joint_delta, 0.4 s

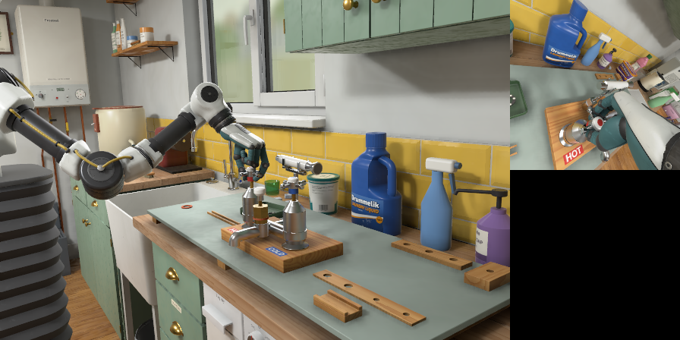R joints 34 36 88 5 -97 44, 508 -533 206, -1 0 -100, 57 -82 0, 15, tips 16 32 124, 23 62 125, 6 61 125, -10 40 61, -21 40 55. Torso joints 455. Base. Camera -172 -1388 416, 62 76 -18, 77 -64 -4

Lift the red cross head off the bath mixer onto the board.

R535505510500463483486t501520493i500493498m499489495r500501496l500501497 B500500500
